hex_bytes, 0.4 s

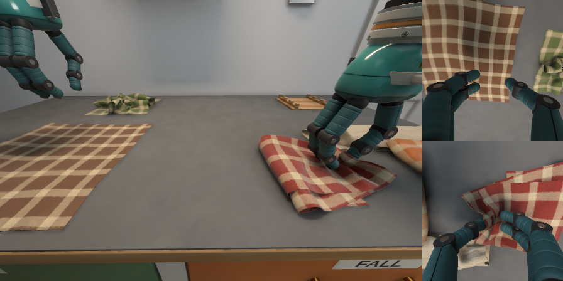R 202 137 193, 0 100 1, -100 0 -10, 22, tips 0 -19 145, 12 20 146, -12 20 146. L -279 52 296, -1 100 0, -1 0 100, 40, tips 0 29 145, 12 -28 147, -12 -28 147. Base. Head 0 30. Camera 335, 0 50 87, 100 0 0

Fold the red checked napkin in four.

8008217FE800800800ED880084B8008007B77FE8007B87FF800800800800800800AE5800800800800800800800800800800800800800800
